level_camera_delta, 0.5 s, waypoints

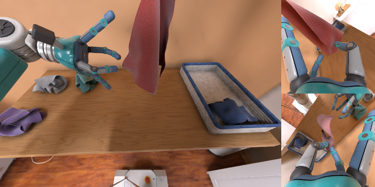R 49 -33 254, -18 98 1, -1 -1 100, 0, tips 0 -3 121, 98 0 107, 0 7 122, -98 0 107. L -68 142 239, 97 24 2, 2 0 -100, 42, tips 0 28 123, 98 0 107, 0 -28 123, -99 0 106. Base. Head 0 48. Camera 354, 0 74 67, 100 0 0

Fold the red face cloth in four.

R500500500t500505497i500500500m500491495r500500500 L513502499500500500501t500500500i500500500m500500500r500500500 B500500500 E500500
